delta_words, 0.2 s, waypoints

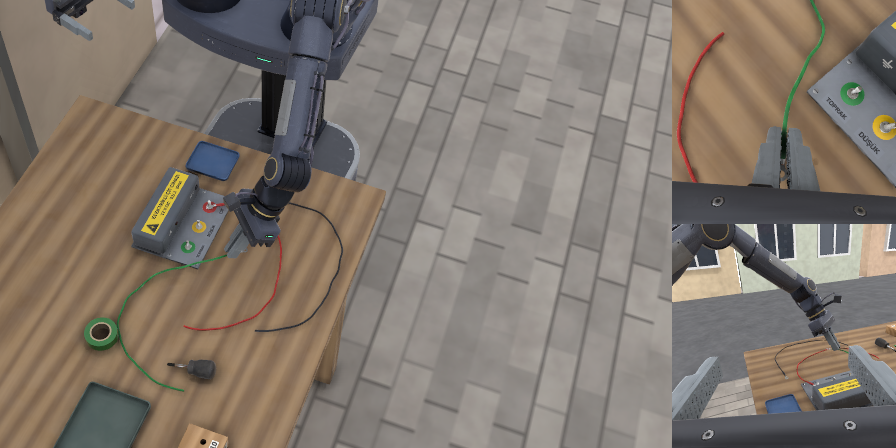R -376 1272 1378, 81 7 -58, -58 -1 -81, 110. L -105 1500 980, -46 86 -23, -42 1 91, 5. Camera 1571, 5 82 57, 100 -7 0

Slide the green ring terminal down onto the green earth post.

R right 0 tipaway 0 L left 17 up 1 away 3 tipnear 1 ccw 10 tipleft 2 close 5
